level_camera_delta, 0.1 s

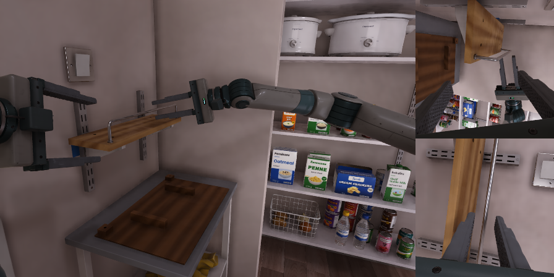R -151 120 740, -97 22 13, -21 -97 8, 34. L -239 123 475, 28 29 91, -12 -93 34, 110. Base. Camera 1238, 1 27 96, 100 -3 0

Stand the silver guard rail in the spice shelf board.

R550488493500499499532 L493492474 B500500500
